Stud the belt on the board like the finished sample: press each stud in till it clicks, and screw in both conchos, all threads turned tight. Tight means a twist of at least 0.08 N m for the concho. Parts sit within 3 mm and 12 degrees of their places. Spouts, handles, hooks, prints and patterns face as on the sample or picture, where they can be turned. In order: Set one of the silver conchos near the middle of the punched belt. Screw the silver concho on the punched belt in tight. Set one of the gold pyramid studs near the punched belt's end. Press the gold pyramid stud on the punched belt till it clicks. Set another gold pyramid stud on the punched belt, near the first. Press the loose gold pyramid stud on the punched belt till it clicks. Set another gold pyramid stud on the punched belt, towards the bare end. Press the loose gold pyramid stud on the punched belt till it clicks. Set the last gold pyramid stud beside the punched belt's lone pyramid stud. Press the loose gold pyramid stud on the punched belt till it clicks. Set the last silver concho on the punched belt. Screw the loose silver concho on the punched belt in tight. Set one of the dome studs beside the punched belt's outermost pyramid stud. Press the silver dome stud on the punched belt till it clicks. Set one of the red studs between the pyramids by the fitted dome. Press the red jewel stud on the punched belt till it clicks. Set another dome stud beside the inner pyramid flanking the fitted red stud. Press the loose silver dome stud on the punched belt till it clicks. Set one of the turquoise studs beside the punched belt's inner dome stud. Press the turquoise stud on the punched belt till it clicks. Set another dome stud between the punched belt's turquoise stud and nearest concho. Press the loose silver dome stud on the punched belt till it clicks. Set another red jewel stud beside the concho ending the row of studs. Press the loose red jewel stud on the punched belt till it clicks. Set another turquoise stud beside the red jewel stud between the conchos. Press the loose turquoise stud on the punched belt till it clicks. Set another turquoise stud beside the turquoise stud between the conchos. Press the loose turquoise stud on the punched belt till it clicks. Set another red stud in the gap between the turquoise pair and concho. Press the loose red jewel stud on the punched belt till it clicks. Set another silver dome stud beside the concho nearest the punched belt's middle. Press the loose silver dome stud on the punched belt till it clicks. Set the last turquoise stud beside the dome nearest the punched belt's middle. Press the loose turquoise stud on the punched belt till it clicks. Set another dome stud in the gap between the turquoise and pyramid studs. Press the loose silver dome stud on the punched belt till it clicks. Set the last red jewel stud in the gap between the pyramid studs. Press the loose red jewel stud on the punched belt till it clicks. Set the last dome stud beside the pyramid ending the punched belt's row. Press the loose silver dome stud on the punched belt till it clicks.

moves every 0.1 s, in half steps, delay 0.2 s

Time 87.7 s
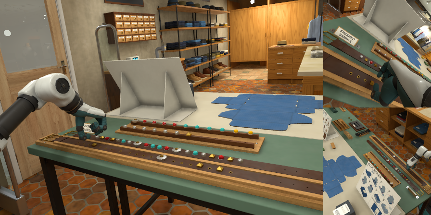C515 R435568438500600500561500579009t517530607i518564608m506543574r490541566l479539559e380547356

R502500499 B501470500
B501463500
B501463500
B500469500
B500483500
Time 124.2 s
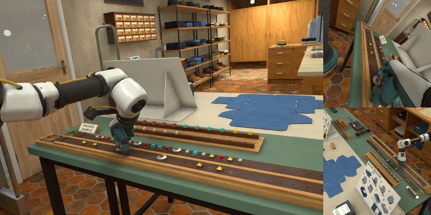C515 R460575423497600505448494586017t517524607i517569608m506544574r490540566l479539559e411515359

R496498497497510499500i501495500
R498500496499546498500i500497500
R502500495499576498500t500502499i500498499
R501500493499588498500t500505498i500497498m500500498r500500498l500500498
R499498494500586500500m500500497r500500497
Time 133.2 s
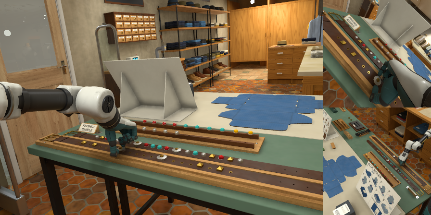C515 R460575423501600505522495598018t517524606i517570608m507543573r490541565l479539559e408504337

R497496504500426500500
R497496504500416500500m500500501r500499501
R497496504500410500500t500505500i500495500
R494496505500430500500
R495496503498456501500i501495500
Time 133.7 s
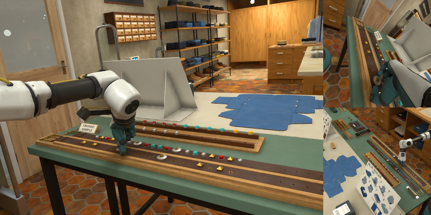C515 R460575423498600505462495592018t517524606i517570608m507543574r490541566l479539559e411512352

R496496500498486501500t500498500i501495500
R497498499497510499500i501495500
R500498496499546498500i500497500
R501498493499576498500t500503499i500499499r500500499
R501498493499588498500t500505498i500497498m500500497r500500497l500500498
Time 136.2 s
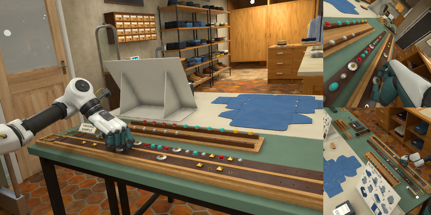C515 R459575423504600497583495445013t518527607i517565608m507545563r490543556l478542551e382542379

R500498496500412500500t500495500i499505500
R501496497500384500500t500497500
R502494499502376499500m500499504r500498504l500499503
R499494503502376499500m500500506r500499504
R499494503502380499500t499500500m500500506r500498507l501498506
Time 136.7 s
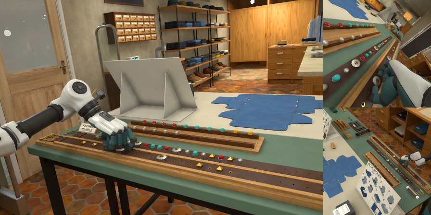C515 R459575422505600498597495478019t518523607i517570608m507545563r490543556l478542551e382541367

R497494504502388499500t499500500i500500499m500500506l500500503
R497496504503402501500m500499504r500499504l500500503
R498496505501412502500r500500502l500500502
R502496504500424500500m500499501
R504496503502434499500r500500501
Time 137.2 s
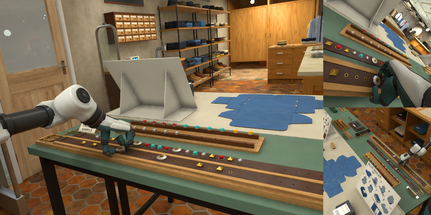C515 R459575422504600503574495567019t517524606i517570608m507544572r490540564l478540556e397517337

R501496502503440501500
R501496502500442500500l501499501
R499496503500440500500
R499496503500436500500m500500501
R497496504501434502500
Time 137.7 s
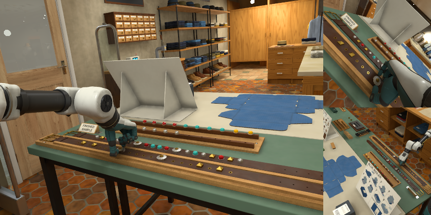C515 R460575423501600504526495597018t517524606i517570607m507543573r490540565l478540558e407504336

R497496504500430500500
R495496504500420500500r500500501
R497496504500410500500t500501500i500499500l500500501
R495496504500418500500t500505500i500495500
R494496505500444500500
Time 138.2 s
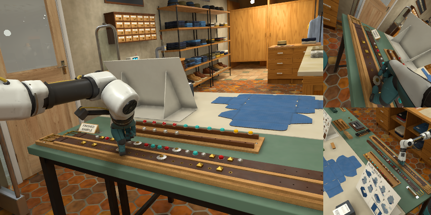C515 R460575423499600505469495595018t517524606i517570607m507543574r490540566l479539559e410511350

R494498501498472501500i500495500
Rt500498499i501495500
Rt500498499i501495500
R497498499499500498500t500500499i500499500
Rt500503499i500498498m500500499r500500499l500500499
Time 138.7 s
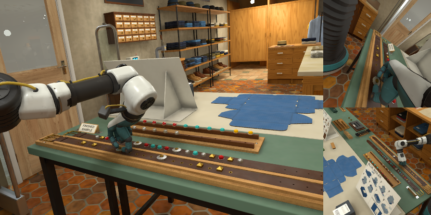C515 R459575424496600504432494573013t517526607i518564608m507543574r490540566l479539560e412516368

Rt500506499i500496498m500500497r500500497l500500497
Rt500506498i501494497l501500497
Rm500500497r500500497l501501497
R497498499500516500500t501507497i502491495m500500497r500500497l501501497
R497498499500538500500i502490495m500500497r500500497
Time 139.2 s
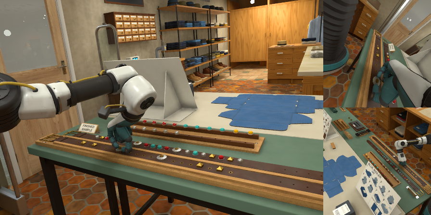C515 R459575424497600504432495573012t517527607i517565608m507543571r490540564l479539557e412516368

R497498499500556500500m500500497r500500497l500500498
R496498497500562500500t500507497m500500497r500500497l500500498
R496498497500564500500
R497498499500564500500m500500497r500501498l500501498
R499498498500562500500
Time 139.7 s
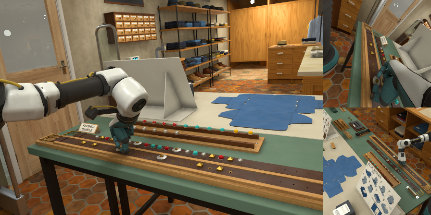C515 R460575424498600505458495590012t517527607i518565608m507543567r490540559l479540553e411513354

R499498498500564500500
R497498499500562500500m500501499r499501499l500501499
R497498499502562499500
R496498500502560499500
R496498500502558499500m500501499r500501499
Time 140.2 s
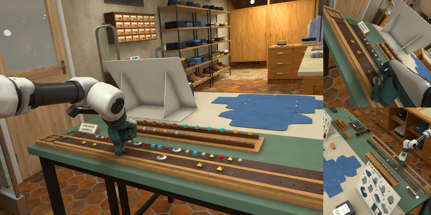C515 R460575423500600504510496599012t517527607i518565608m507544564r490541557l478541551e409504339

R496498502500560500500
R496498500500562500500
R496498500499562498500
R496498500499562498500
R496498502500564500500
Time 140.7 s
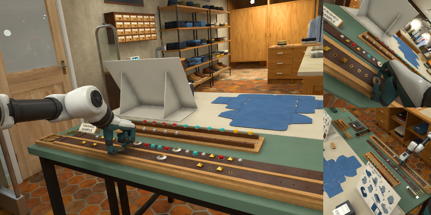C515 R460575423502600504557495582013t516527607i518565608m507545562r490542556l478542551e402509335

R498498501500564500500
R496498502500562500500
R496498502499562498500
R496498502499562498500
R496498502498564501500
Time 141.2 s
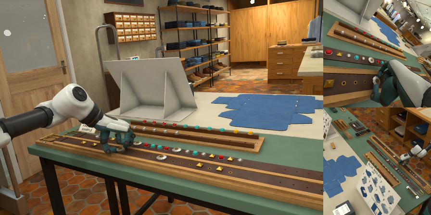C515 R460575423504600503591495542013t517527607i518565608m507545562r490542556l478542551e391527343

R498498501498564501500
R496498500498564501500
R496498500500564500500
R496498502500562500500
R496498502498554501500
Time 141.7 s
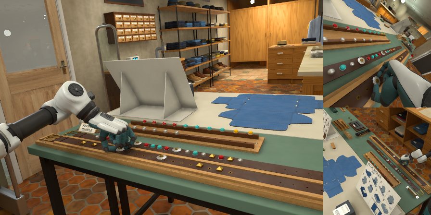C515 R459575422505600500599495490012t515528607i518565608m507545562r490542556l478542551e383540361

R498496501500480500500t504507496r500501500
hold
hold
hold
hold
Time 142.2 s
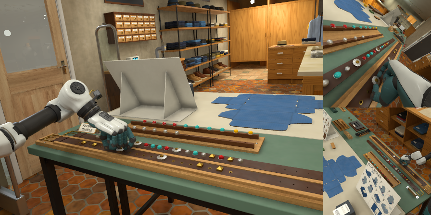C515 R459575422505600500597495478012t518528607i517565608m507545562r490543556l478542551e382541365

R497496504500520500500
R497496504500538500500
R496496502500546500500
R496496502497542499500
R496496502497528499500
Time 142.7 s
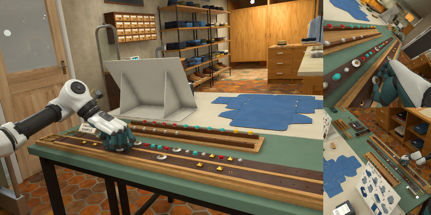C515 R459575422505600500594495467012t516528607i518565608m507545562r490543556l478542551e381542370

hold
hold
R496496502500524500500
R496496502500544500500
R497496504500538500500
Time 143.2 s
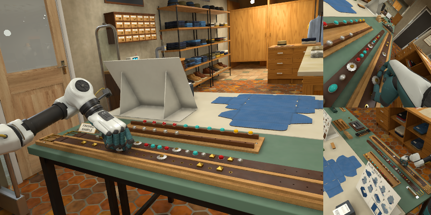C515 R459575422505600498586494449012t515528606i518565608m507545562r490543556l478542551e381543377

R499496503500518500500
hold
hold
R498498501500506500500t505508496i502488494
R498498501500514500500
